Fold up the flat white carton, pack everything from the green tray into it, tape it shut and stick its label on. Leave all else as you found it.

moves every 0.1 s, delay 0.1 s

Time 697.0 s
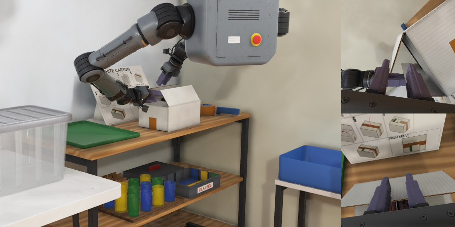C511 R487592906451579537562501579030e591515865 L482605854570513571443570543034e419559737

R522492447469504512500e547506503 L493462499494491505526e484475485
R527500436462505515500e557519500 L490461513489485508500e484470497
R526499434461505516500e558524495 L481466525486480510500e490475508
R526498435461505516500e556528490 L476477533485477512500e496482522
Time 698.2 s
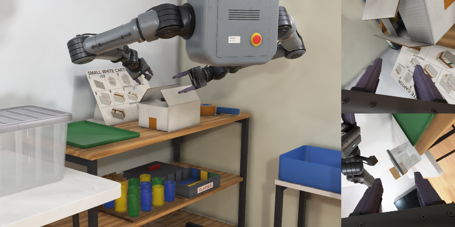C511 R504588822411517457531591472060e638550850 L469585869528548583420559493060e414544744

R488500437473504511500
R488500437473503511500e486548474
R489500437473503511500e482550469
R489500438474504511500e481552460
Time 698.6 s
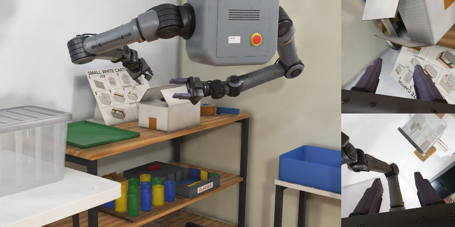C511 R498588794409485461515575435060e632571838 L469585869528548583420559493060e414544744

R489500439474504511500e479551450
R489501439473504511500e477548442
R489502439473504511500
R489502440474503510500
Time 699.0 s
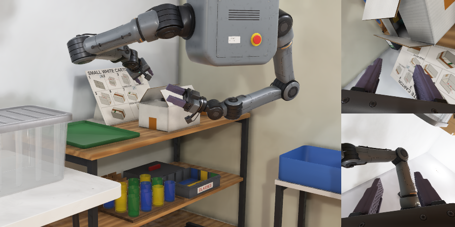C511 R493588767412457479500543410060e622593813 L469585869528548583420559493060e414544744

R490501441474503510500
R490502442474504510500
R491502445475504510500
R494501466485502506500
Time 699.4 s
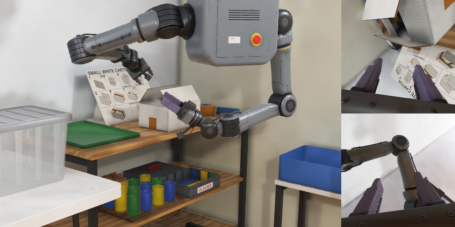C511 R489589742420440505491504400060e611601775 L469585868528548583420559493060e414544744

R498501489
R501501503500500500500
hold
hold
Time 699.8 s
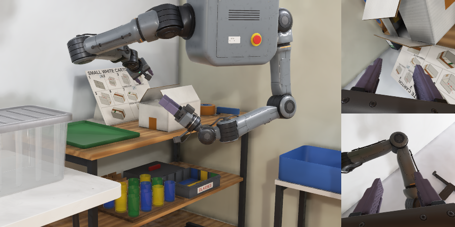C511 R489589739421439508490500400060e610601770 L469585869528548583420559493060e414544744

hold
hold
R500500501 L500500501
R500500501
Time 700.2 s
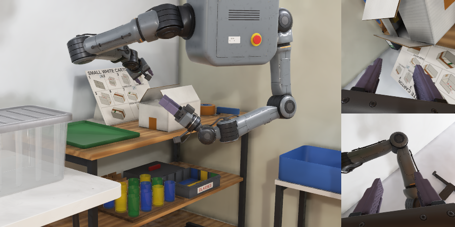C511 R489589739421439507491500400060e610601770 L469585869528548583420559493060e414544744

hold
R500500501
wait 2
B501498500
B502493500
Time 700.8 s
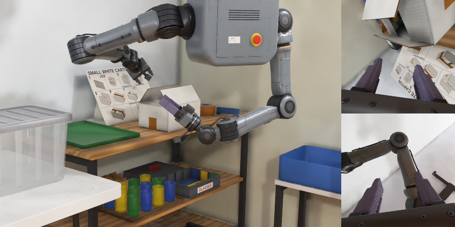C511 R489589739421439508491500400060e610601771 L469585869528548583420559493060e414544744

B504486500
B506478501
B507471501
B509465501
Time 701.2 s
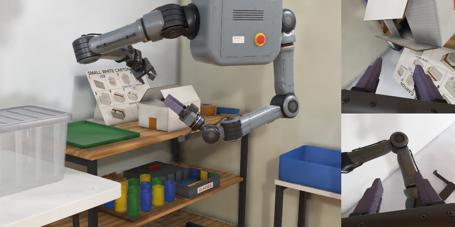C511 R496589746421439507491500400060e617601777 L476585875528548583420559493060e421544750

B511458501
B512452502
B513447502
B514444502
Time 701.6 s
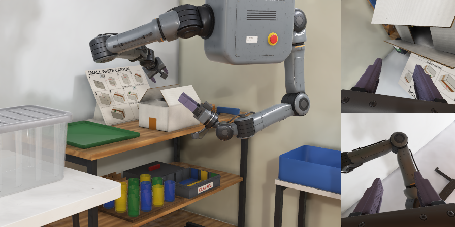C511 R512589759421439507491500400060e633601791 L492585888528548584420559493060e437544763

B516440502
B517436502
B517434502
B517433502
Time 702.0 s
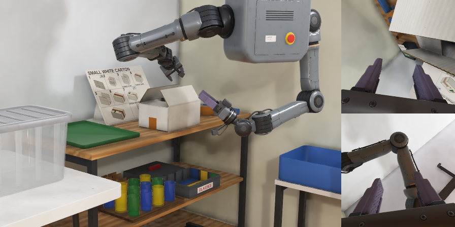C511 R534589778421439507492500400060e655601811 L513585907527548584420559492060e459544782

B517432503
B517432503
B517434502
B517436502
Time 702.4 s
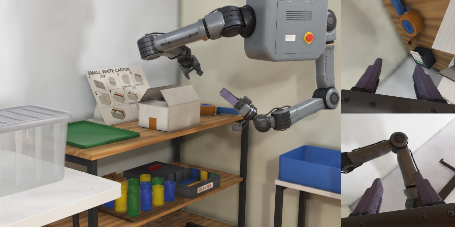C511 R557589798421439506493500400060e678601832 L535585927526547584420559492060e482544801

B516438502
B515442502
B513446502
B512451502
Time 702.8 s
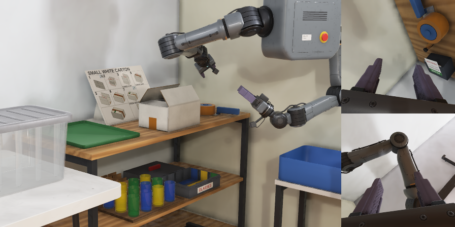C511 R578589816421439505493500400060e698601850 L555585945526548584420559491060e502544819

B511456501
B510462501
B508469501
B506475501
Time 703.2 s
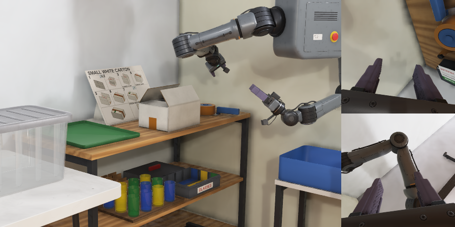C511 R591589828421439505494500400060e711601863 L567585957526547584420559491060e516544830

L499500499 B505482501
B503490500
hold
hold
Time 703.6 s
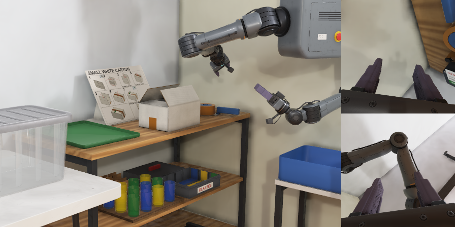C511 R595589832421439505494500400060e715601866 L571585960525548584420559491060e520544834

hold
hold
hold
hold
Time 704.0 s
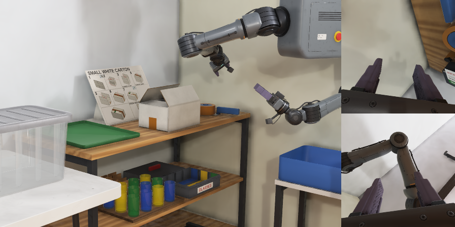C511 R594589831421439505494500400060e715601866 L571585960525548584420559491060e519544834

hold
L500500501
L499502505501498501500
L498505512501495503500
L498510517501492504500
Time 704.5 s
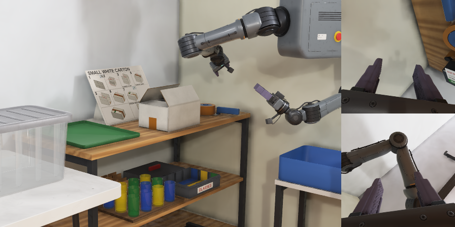C511 R594589831421439505494500400060e715601866 L570586963521548585419557488060e520546836

L497512522501489506500e512518518
L496517524501486507500e517523522
L498521523499484507500e521525525
L499524519497482508500e526527526
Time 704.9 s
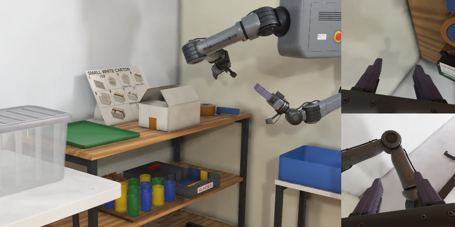C511 R594589831421439505494500400060e715601866 L569593973500548588418549472060e527555845

L501528514495480508500e530528527
L504532507492479508500e534528527
L509534499488479507500e538528525
L513534490486480506500e540526522
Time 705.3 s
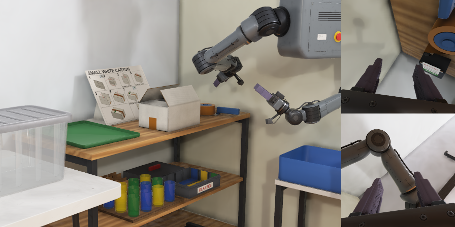C511 R594589831421439505494500400060e715601866 L571607976468557576426535443060e542567857

L518534483484481505500e540523519
L521532478483483504500e539520516
L523527476484486502500e537517513
L523522475485488501500
